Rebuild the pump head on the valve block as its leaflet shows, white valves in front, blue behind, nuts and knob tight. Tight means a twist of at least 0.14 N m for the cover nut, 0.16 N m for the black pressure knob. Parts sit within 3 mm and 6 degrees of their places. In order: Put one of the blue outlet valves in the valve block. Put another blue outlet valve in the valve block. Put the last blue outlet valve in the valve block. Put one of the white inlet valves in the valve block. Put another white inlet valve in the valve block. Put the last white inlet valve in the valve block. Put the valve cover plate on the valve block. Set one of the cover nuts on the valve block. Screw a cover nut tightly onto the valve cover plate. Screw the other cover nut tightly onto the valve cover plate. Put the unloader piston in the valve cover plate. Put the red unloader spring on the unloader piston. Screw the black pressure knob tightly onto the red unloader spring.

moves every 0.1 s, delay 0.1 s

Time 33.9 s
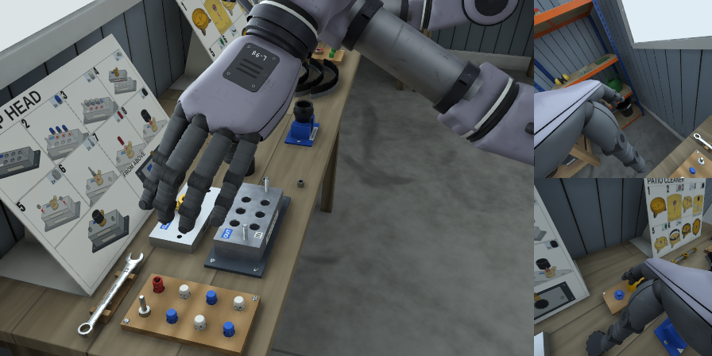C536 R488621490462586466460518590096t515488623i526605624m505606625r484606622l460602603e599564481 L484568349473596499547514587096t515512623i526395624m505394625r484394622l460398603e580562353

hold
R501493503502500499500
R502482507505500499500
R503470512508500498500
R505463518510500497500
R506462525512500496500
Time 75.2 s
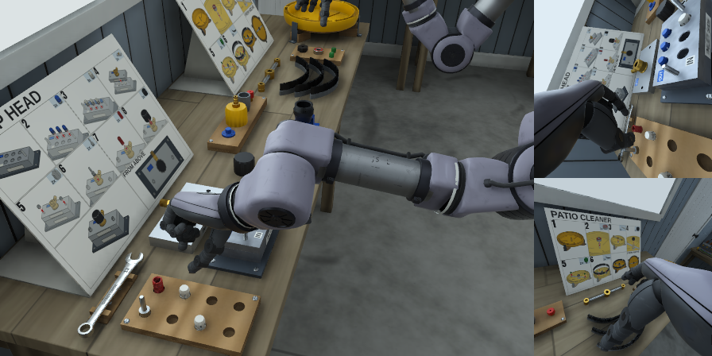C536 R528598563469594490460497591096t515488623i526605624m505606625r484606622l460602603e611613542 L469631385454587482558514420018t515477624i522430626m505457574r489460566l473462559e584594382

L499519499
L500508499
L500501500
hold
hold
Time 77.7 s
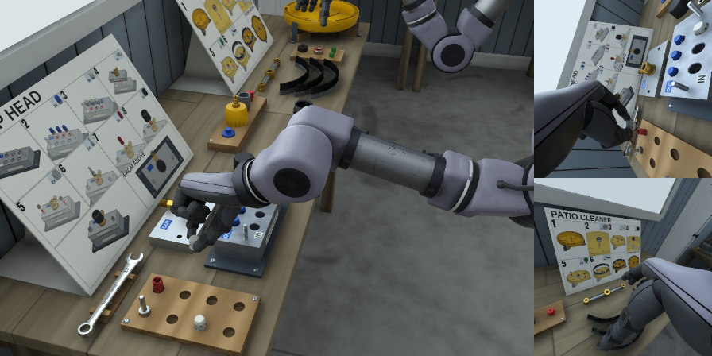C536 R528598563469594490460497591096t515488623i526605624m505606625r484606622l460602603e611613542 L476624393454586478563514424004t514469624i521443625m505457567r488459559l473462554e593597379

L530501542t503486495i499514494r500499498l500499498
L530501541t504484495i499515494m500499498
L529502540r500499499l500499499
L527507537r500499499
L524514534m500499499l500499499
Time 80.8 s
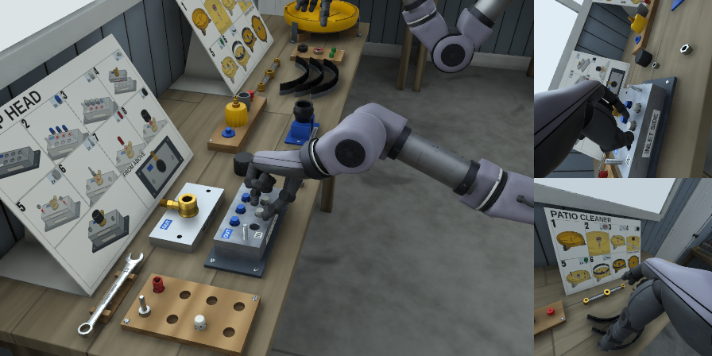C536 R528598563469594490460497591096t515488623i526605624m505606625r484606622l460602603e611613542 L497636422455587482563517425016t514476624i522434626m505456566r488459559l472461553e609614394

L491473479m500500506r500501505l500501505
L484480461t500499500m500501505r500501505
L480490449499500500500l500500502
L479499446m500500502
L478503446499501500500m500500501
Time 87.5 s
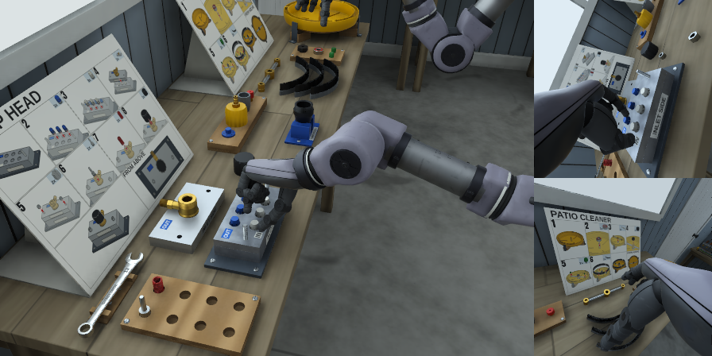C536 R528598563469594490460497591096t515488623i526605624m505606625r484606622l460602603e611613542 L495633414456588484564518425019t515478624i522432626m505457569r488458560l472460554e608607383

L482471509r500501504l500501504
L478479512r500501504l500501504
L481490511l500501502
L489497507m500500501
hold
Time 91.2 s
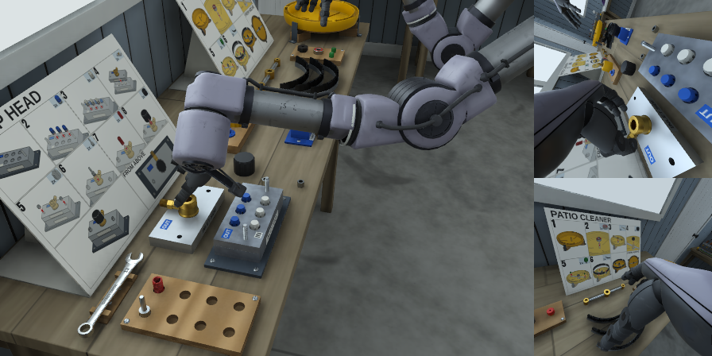C536 R528598563469594490460497591096t515488623i526605624m505606625r484606622l460602603e611613542 L465634430452587514473500404051t515486624i524420625m505420625r489460566l473462559e557586414

L500518500m500505500
L500517499t500496500i500505500m500505500
L500511499t500496500i500505500m500505500
Lt500496500i500505500m500505500
L500502500t500496500i500505500m500505500
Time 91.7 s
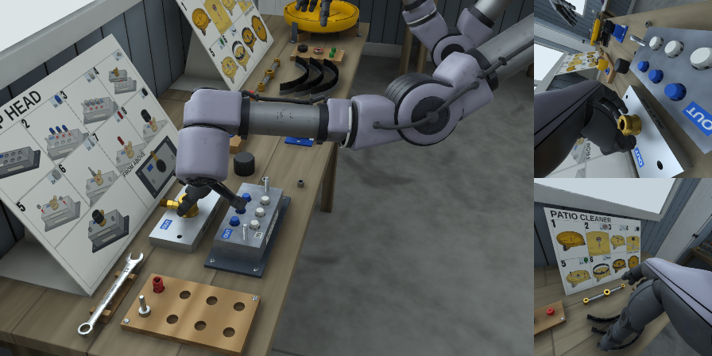C536 R528598563469594490460497591096t515488623i526605624m505606625r484606622l460602603e611613542 L465640430452587514473500404037t515480624i523427625m505428625r489460566l473462559e556585416

Lt500496500i500505500m500505500
Lt500496500i500505500m500505500
Lt500496500i499505500m500501500
Lt500493499i500504499m500504499r500500499
Lt502477493i499511496m500511495r500500497l500500498
L500499499t504463485i499519493m500518492
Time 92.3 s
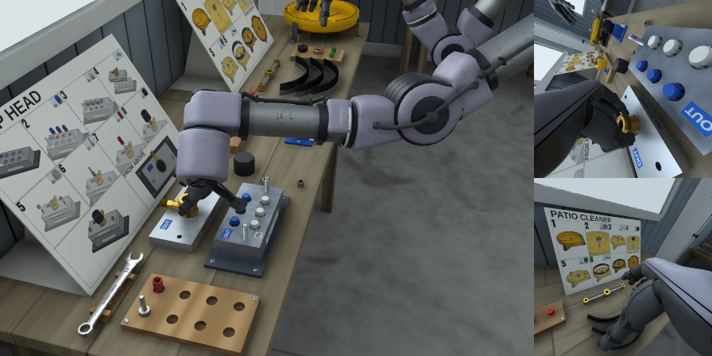C536 R528598563469594490460497591096t515488623i526605624m505606625r484606622l460602603e611613542 L465641430452587514473500404029t515476625i522432626m505432626r489460566l473462559e556585416

L500494499t505461483i498521493m500520491r500500497l500500497
L500487500t504461482i498522492m500521490r500500497
L499474500r500500497l500500498
L498463500r500500497l500500498
L499456499r500500497l500500498
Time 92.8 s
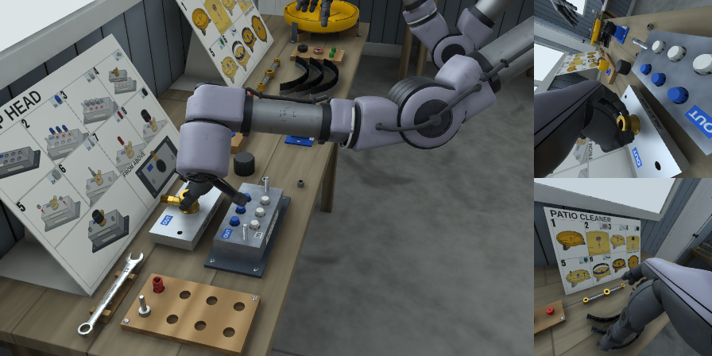C536 R528598563469594490460497591096t515488623i526605624m505606625r484606622l460602603e611613542 L465636430452587514473500404025t515473624i522433625m505433625r489460561l473462556e557586414

L503456499
L514463496r500499497l500499498
L526475492500499500500
L536487490
L539494489r500499499l500499499
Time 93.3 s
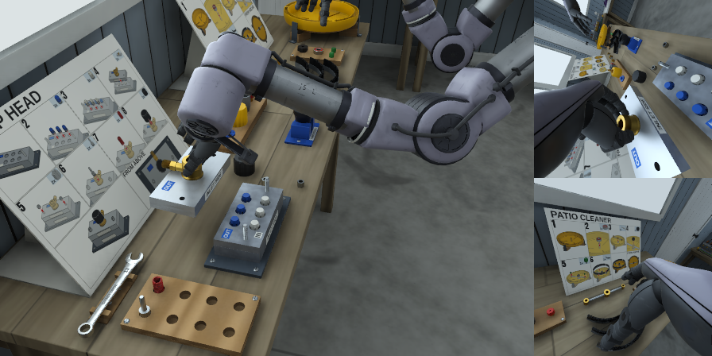C536 R528598563469594490460497591096t515488623i526605624m505606625r484606622l460602603e611613542 L471618428452587513473499404025t515473624i522433625m505433625r488459557l473461553e562590406

L539497489501500500500
L539498489
L532502492
L523505494
L511504497
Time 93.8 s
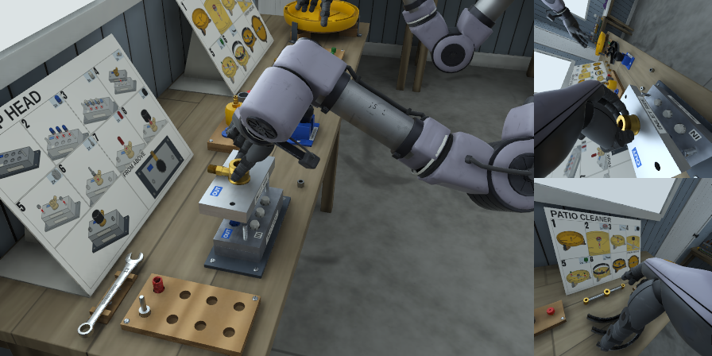C536 R528598563469594489460497591096t515488623i526605624m505606625r484606622l460602603e611613542 L491618423452587512474499403025t515473624i522433625m505433625r488458556l472461552e581595385

hold
hold
hold
hold
L500497500
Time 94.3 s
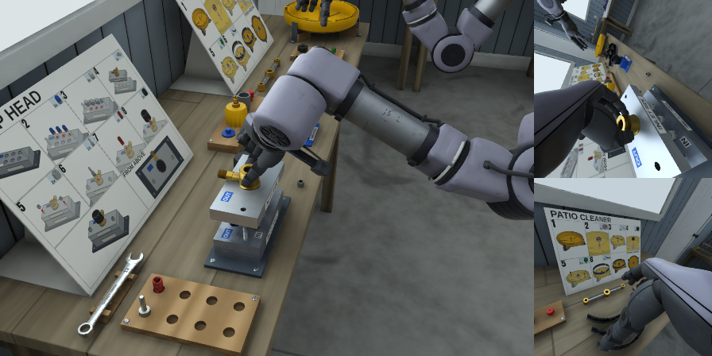C536 R528598563469594490460497591096t515488623i526605624m505606625r484606622l460602603e611613542 L494619423452587513474500403025t515473624i522433625m505433625r488458556l472461552e584594382

L500498500500499500500
L499501499500498499500
L499503499500498499500
L499502499
L500501499
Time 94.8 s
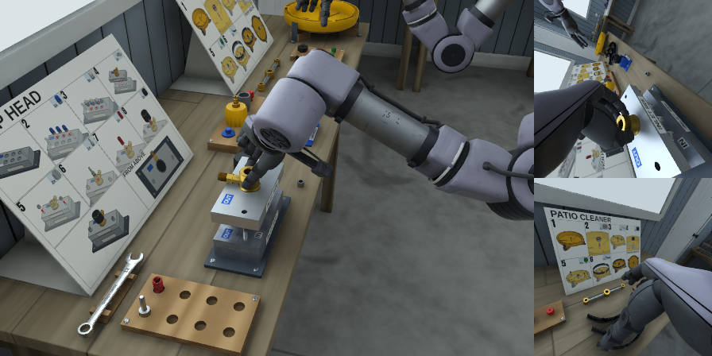C536 R528598563469594490460497591096t515488623i526605624m505606625r484606622l460602603e611613542 L494620423453587512476500403025t515473624i522433625m505433625r488458556l472461552e585595383

L500502499
L500503500
L500503500
L500503500
L499503499
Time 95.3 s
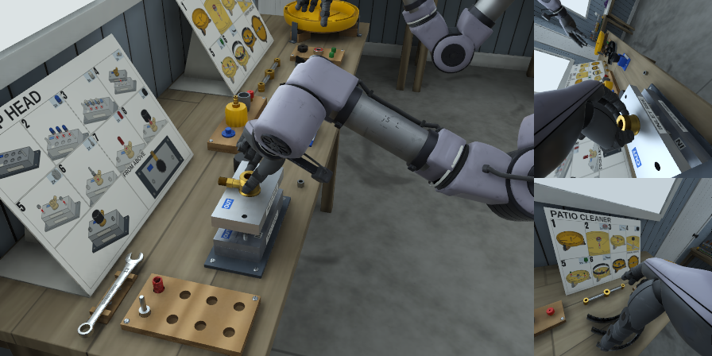C536 R528598563469594490460497591096t515488623i526605624m505606625r484606622l460602603e611613542 L494623423453587512476500403025t515473624i522433625m505433625r488458556l472461552e585596383

L499503500
L500503500
L500503500
L500503499
L499503500
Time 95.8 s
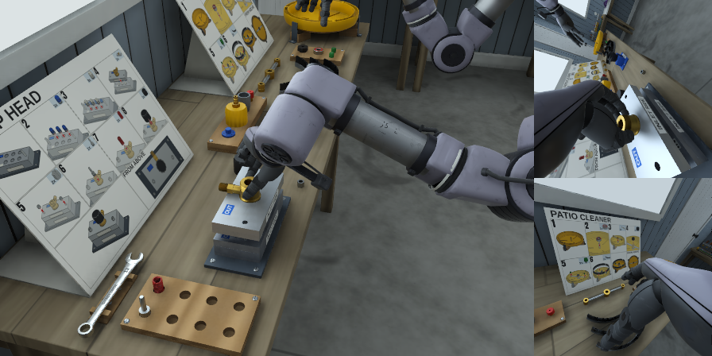C536 R528598563469594490460497591096t515488623i526605624m505606625r484606622l460602603e611613542 L494626423453587512476500403025t515473624i522433625m505433625r488458556l472461552e586597384

L499503500
L500503500
L500502499
L500501499
L499500500
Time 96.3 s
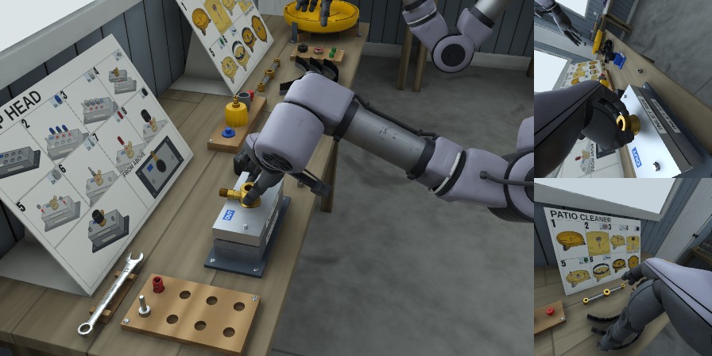C536 R528598563469594490460497591096t515488623i526605624m505606625r484606622l460602603e611613542 L494629422453587512476500403025t515473624i522433625m505433625r488458556l472461552e586598385

L499500500
Lt504462482i498522492m500522490r500499500l500499499
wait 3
L499501500t502477492i499513496m500513495
Lt500497500i500502500m500502500
L499500499t500499500i500500499m500500499
Lt500501500i500498500m500499500
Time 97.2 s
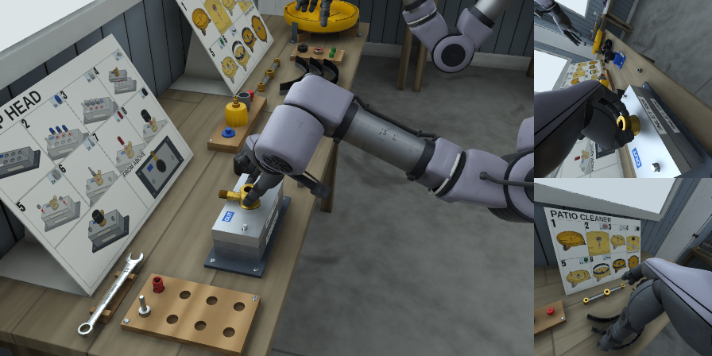C536 R528598563469594490460497591096t515488623i526605624m505606625r484606622l460602603e611613542 L494629423453587512476500403023t515472624i522435625m505434626r488457556l472460551e586598385

Lt500500499m500499500
Lt500501499i500499500
Lt499504499i500497500m500497499
L500498500t499508500i501492500m500493499r500502504l500502504
L500488501t499511501i501489500m500488499r500501505l501503505
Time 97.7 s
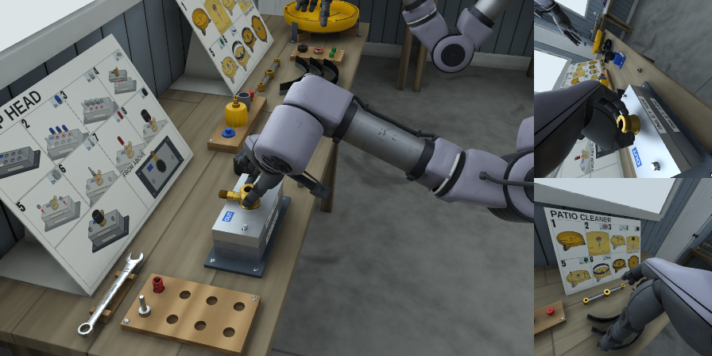C536 R528598563469594490460497591096t515488623i526605624m505606625r484606622l460602603e611613542 L493629422453587512476500403031t515476623i523430625m505430626r488457556l472460551e586598385

L502478503t500509501i501490500r500501505l501502506
L508475512i500496500m500495500r500501505l500501505
L515478522r500501505
L517487525m500501500r500501504
L514494520l500500501
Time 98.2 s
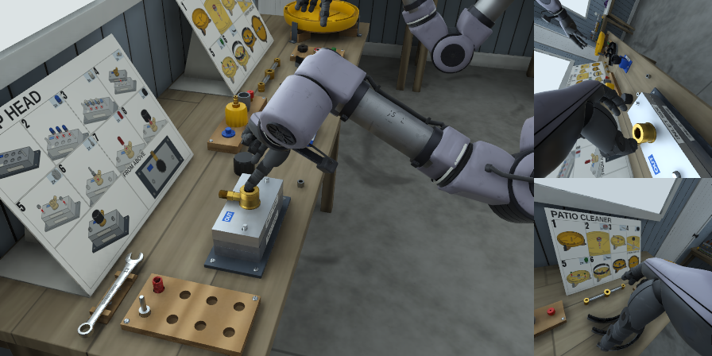C536 R528598563469594490460497591096t515488623i526605624m505606625r484606622l460602603e611613542 L498619429452587512476500403053t515487624i524419625m505419625r489459565l473463559e588598383

L508498511
L503499504500500500500
L500500500
hold
hold
Lt500502501i500497501m500505499
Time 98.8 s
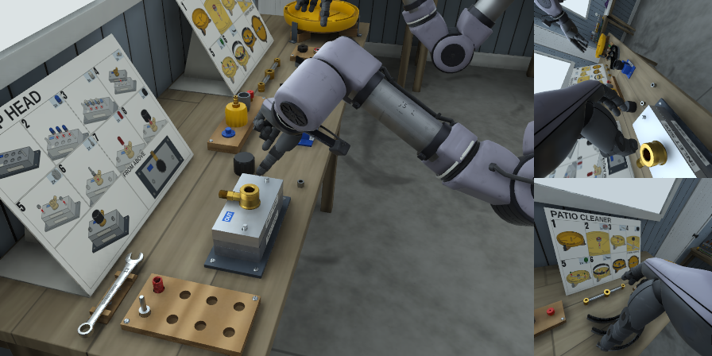C536 R528598563469594490460497591096t515488623i526605624m505606625r484606622l460602603e611613542 L500618433453587512476500403053t515487624i524419625m505420625r489460566l473463560e588599384

Lt500510501i501489501m500518489
Lt500518500i502481500m500531471
Lt501521498i502481498m500530458
Li501487498m500515465
Lt500508498m500505480
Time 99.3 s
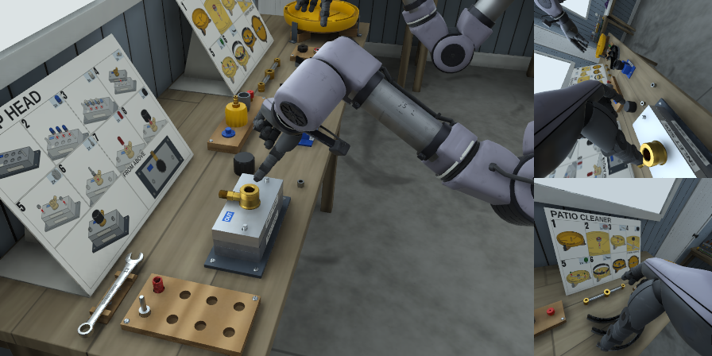C536 R528598563469594490460497591096t515488623i526605624m505606625r484606622l460602603e611613542 L500618433453587512476500403066t515507624i526398625m505455588r489460566l473463560e588599384

Lm500501492
hold
L501500501500499499500t500494502i500502501
L504502507501494497500t500490501i499505501
L508504513502489495500t500487501i499508501
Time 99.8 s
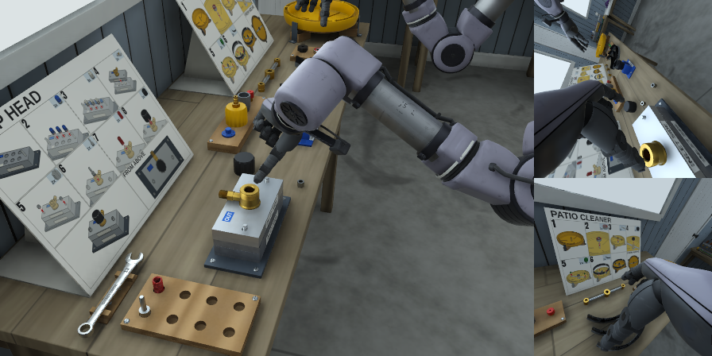C536 R528598563469594490460497591096t515488623i526605624m505606625r484606622l460602603e611613542 L501618433453588511478500403068t515509624i526396625m505457575r489460566l473463560e588599384

L510505517502485494500t500488500i499509500
L510504517502484494500t500490500i499510500
L509505517503484493500t500490500i499510500
L510505517503484493500t500489500i499510500
L510505516502484493500t500489500i499510500
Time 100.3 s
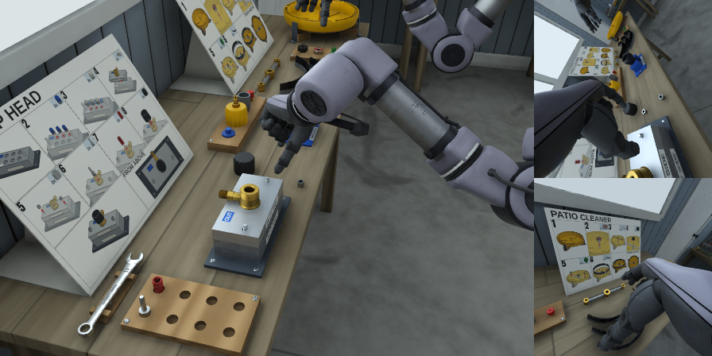C536 R528598563469594490460497591096t515488623i526605624m505606625r484606622l460602603e611613542 L506621441462592504505506400042t515491625i524412626m505457575r489460566l473463560e593607391

L510505516502484493500t500490500i499511500
L509505516503484493500t500492500i499511500
L509505516503484493500t500493500i499511500
L509506516502484493500t499500500i500501500
L510508515502484492500t500491498i499511498m500500498r500500499l500500499
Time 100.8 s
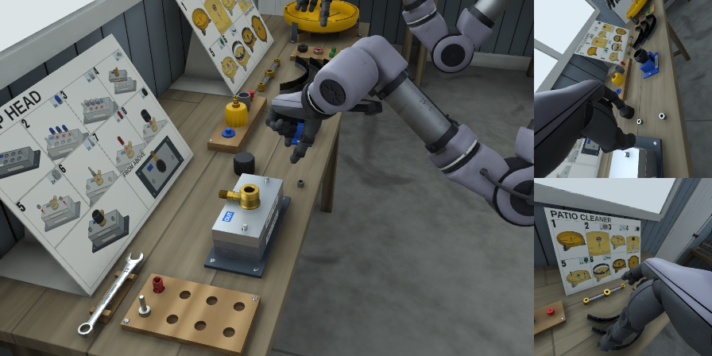C536 R528598563469594490460497591096t515488623i526605624m505606625r484606622l460602603e611613542 L511624449474597499535508407020t515477625i523429626m505457575r489460566l473463560e598616406

L509510514502484493500t500500499i500502500m500500499r500500501l500499500
L507512512502484493500t500497500i499504500r500500501l500500501
L506515511502484493500t501491498i499509498r500500499l500500499
L504517508502484493500t502476493i498523491m500500497r500500497l500500497
L502518505502484493500t500502501i500498501m500500501r500501500l500501500
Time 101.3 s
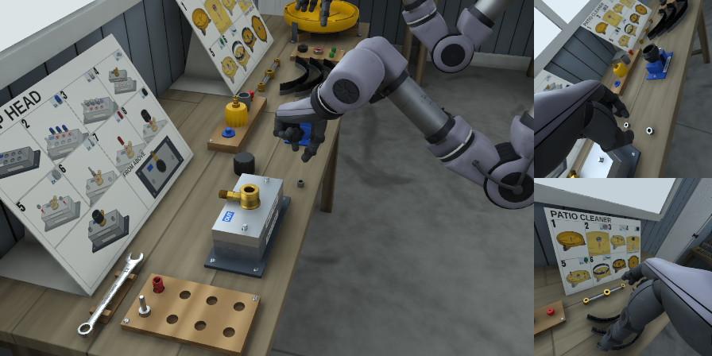C536 R528598563469594490460497592096t515488623i526605624m505606625r484606622l460602603e611613542 L516630456488599498562506421006t515469623i522439624m505457573r489460566l473462559e603622424

L500518503502484493500t499509503r500500501l500500501
L500519501502485494500l500500502
L500520500502487495500
L500519499501492497500i500499500
L500517500
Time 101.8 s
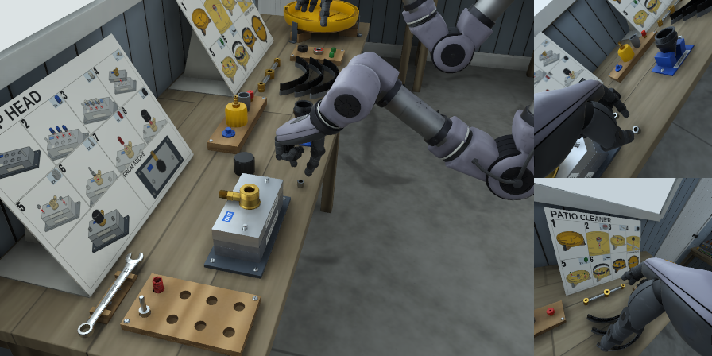C536 R528598563469594490460497591096t515488623i526605624m505606625r484606622l460602603e611613542 L517641457500600500581500441013t515473625i522433626m505457574r489460566l473462560e608624433

L499511500
L500505500500500500500
hold
hold
L500505499t500497500i500502500
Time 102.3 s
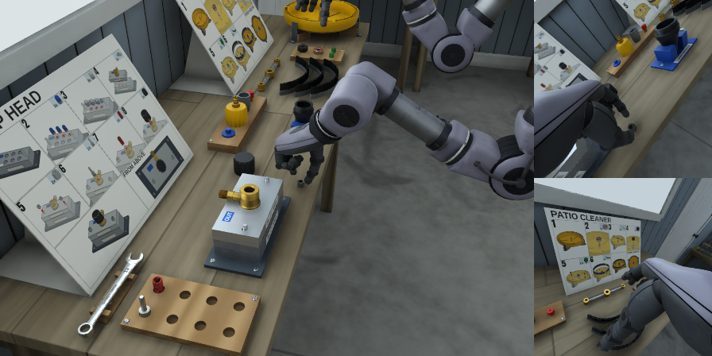C536 R528598563469594490460497591096t515488623i526605624m505606625r484606622l460602603e611613542 L516644457500600500581500441013t515473625i522433626m505457574r489460566l473462560e609624433

L500509499t500494500i499506500
L501509499500501500500t500494500
L500506500t500495500i499506500
Lt500495500i499506500
Lt500495500i499506500
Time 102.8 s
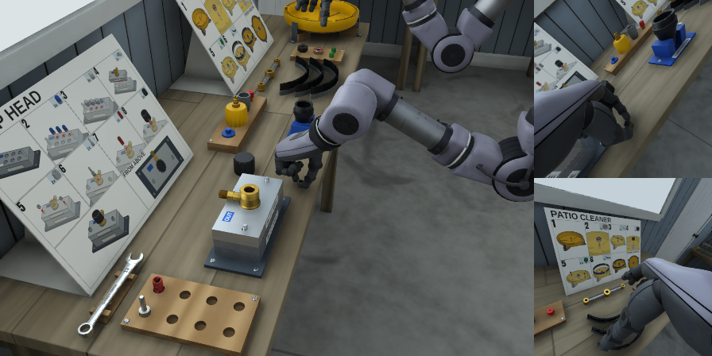C536 R528598563469594490460497591096t515488623i526605624m505606625r484606622l460602603e611613542 L516648457500600500580500440003t515467625i522440626m505457574r489460566l473462560e610624432

Lt501499499i500503499
Lt501493497i499508496m500500499r500500499l500500499
Lt502486495i499514494m500500497r500500497l500500497
L500499500t502481494i499517493
L500490500t503482494m500500497r500500497l500500497
